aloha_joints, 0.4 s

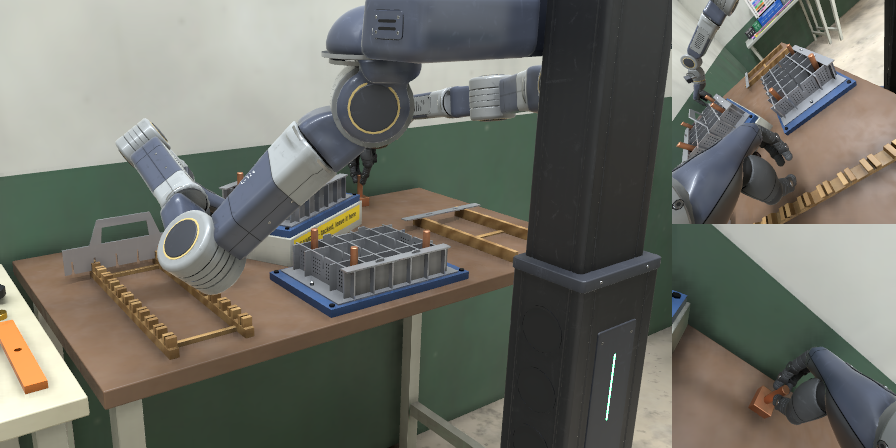R joints 16 79 -90 12 91 -36 -4, 791 -294 72, 10 0 -99, 99 -2 10, 5, tips 15 36 124, 24 55 126, 6 56 125, -10 41 59, -20 37 57. L joints 58 51 -58 79 81 -101 -78, 459 269 77, 0 0 -100, 0 100 0, 19, tips 15 -30 124, 24 -64 125, 6 -64 125, -10 -41 66, -21 -39 59. Torso joints 614. Base. Camera -650 766 505, 79 -54 -30, -56 -83 0
[1.007, 0.884, -1.012, 1.383, 1.413, -1.766, -1.359, 0.20, 0.015, -0.030, 0.124, 0.024, -0.064, 0.125, 0.006, -0.064, 0.125, -0.010, -0.041, 0.066, -0.021, -0.039, 0.059, 0.275, 1.374, -1.572, 0.209, 1.585, -0.629, -0.076, 0.05, 0.015, 0.036, 0.124, 0.024, 0.055, 0.126, 0.006, 0.056, 0.125, -0.010, 0.041, 0.059, -0.020, 0.037, 0.057, 0.614, 0.000, 0.000, 0.000]

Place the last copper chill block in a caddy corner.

[1.009, 0.883, -1.012, 1.386, 1.413, -1.766, -1.359, 0.20, 0.015, -0.031, 0.124, 0.024, -0.064, 0.125, 0.006, -0.064, 0.125, -0.010, -0.041, 0.066, -0.021, -0.039, 0.059, 0.312, 1.411, -1.588, 0.284, 1.551, -0.663, -0.013, 0.00, 0.017, 0.052, 0.119, 0.022, 0.046, 0.122, 0.006, 0.048, 0.121, -0.010, 0.041, 0.059, -0.019, 0.038, 0.058, 0.614, 0.000, 0.000, 0.000]
